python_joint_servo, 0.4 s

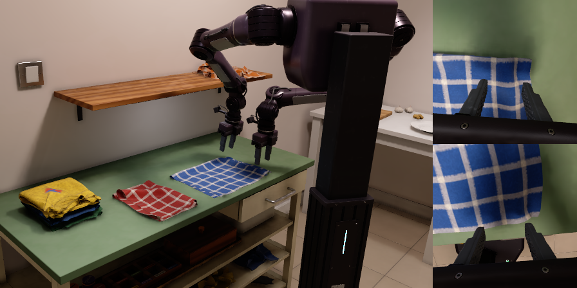R joints 34 0 -72 70 -72 -61 105, 352 88 857, 8 0 -100, 54 -84 4, 56. L joints 74 27 -118 74 -50 -16 -8, 518 192 857, 16 10 -98, 55 -84 1, 48. Torso joints 901. Base. Camera -1200 697 1492, 91 -24 -33, -24 -97 4
right.servo_j([0.594, -0.004, -1.249, 1.220, -1.250, -1.062, 1.837])
right.gripper.move(0.056)
left.servo_j([1.289, 0.466, -2.067, 1.290, -0.871, -0.273, -0.138])
left.gripper.move(0.048)
torso.move(0.901)
base.move(0.000, 0.000, 0.000)

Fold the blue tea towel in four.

right.servo_j([0.588, -0.011, -1.253, 1.221, -1.256, -1.078, 1.849])
left.servo_j([1.290, 0.529, -2.072, 1.358, -0.812, -0.298, -0.154])
left.gripper.move(0.051)
